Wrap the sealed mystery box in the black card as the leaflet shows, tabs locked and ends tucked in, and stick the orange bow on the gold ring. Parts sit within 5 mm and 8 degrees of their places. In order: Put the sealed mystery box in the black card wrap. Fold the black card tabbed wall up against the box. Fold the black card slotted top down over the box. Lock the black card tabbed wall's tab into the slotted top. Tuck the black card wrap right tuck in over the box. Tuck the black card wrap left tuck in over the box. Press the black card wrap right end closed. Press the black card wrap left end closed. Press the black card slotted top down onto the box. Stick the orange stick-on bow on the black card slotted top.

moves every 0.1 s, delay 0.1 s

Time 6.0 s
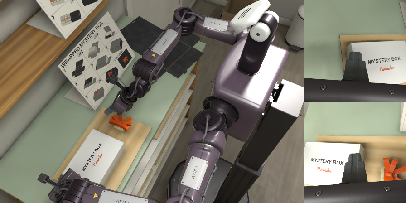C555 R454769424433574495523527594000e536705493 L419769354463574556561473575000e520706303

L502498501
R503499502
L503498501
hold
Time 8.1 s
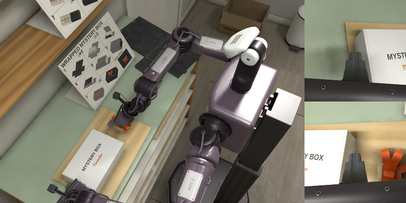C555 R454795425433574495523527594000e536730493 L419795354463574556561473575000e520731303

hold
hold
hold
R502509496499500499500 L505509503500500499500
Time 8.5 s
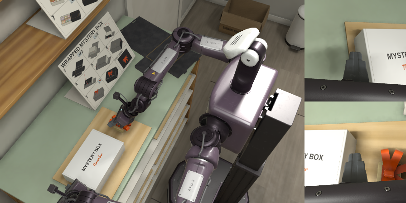C555 R454795425433574495523527594000e536731494 L419795354463574556561473575000e520733303

R503519492 L510519505499500498500
R503521490499500499500 L511521505499500498500
R502519489499500498500 L510519506500500498500
R500514490 L509515508
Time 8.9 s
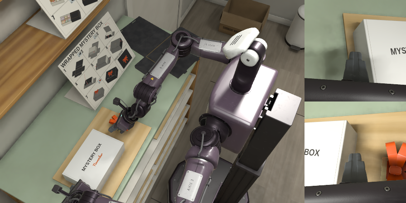C555 R454803421435576494524527593000e535735491 L422803356466576556560472575000e520733303

R499510492 L507510509
R499505494 L505504507
R500500496 L504500505
R500499496 L504499504
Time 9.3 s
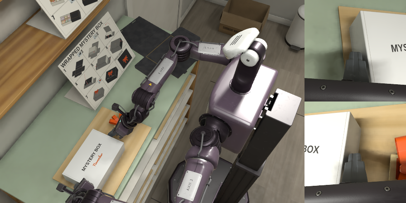C555 R453807418435576494524527593000e534737487 L424807359466576556560472575000e520733303

R500499497 L504499504
R499499496 L504499505
R499499495 L504499507500500500500
R500499495
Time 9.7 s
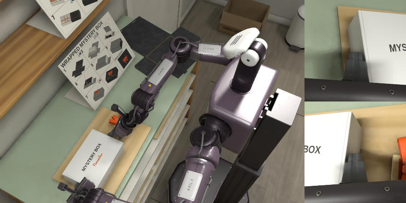C555 R452807417436576495524527593000e534738485 L425807360465576555559473576000e521732303

hold
hold
R502488497 L504488508
R502477499 L505477509
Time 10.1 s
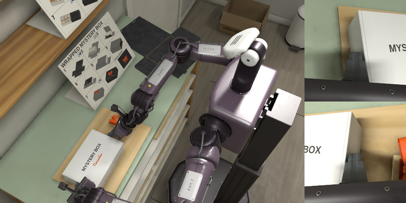C555 R452807417436576495525527593000e533738485 L425807360464576554559473576000e521732303

R503468500 L506468511
R505465500 L507465511
R504468500 L506468511
R502475499 L505475510
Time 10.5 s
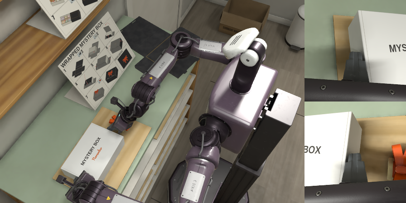C555 R453796419436576495525526593000e534732487 L426795362465577554558473577000e523731302

R501485497 L503486508
hold
hold
hold
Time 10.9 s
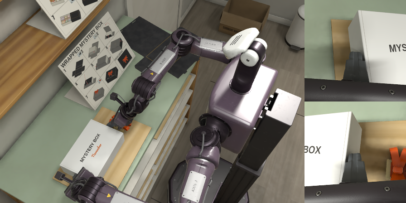C555 R453789420436577496525526593000e534729488 L426789363465577554558473577000e523731302

hold
R505497503 L507497514
R509497509 L510497521501503500500
R511498514498500501500 L511497526
R512498518 L513497530
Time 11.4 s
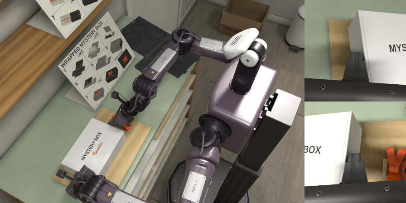C555 R455789422436577496525526593000e535729491 L427789365465577554559473576000e523731302

R516497527499501501500 L517498540502503500500
R522497537499501501500 L521498550502504500500
R525497542498501501500e521500541 L524497556502504500500
R525497544498502501500e525499540 L525497557501504500500
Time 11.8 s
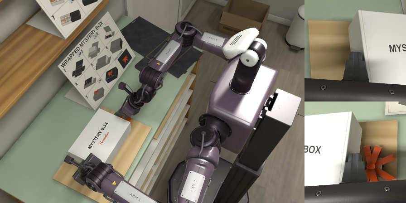C555 R461789433436577497527526593000e541730504 L432789377466577555560473575000e521732303

R525497543e527500538 L525497557501504500500
R524498543499501501500 L525498557502505499500
R524498543499502501500 L525498556
R524498543 L525498556502504500500
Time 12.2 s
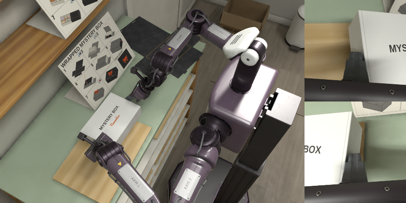C555 R473789457435576500531526592000e554730522 L442789402468577556563474573000e513734307

R525497543498501501500 L525497557502505500500
R525497543498502501500 L525497557
R524498543 L526497557502504500500e464506532
R524498543499501501500 L526497556502505500500
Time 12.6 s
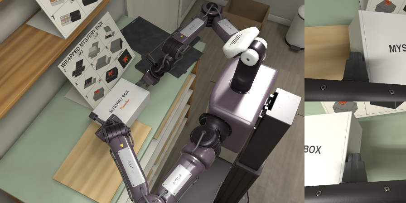C555 R484789478435576502534526590000e573731536 L451789424470577557566473571000e500738316

R524497543499501501500e553502516 L526496556
R524497543498501501500 L526497556502504500500
R524497542498501501500 L525497556502504500500
R524498542499501501500 L526497556502504499500
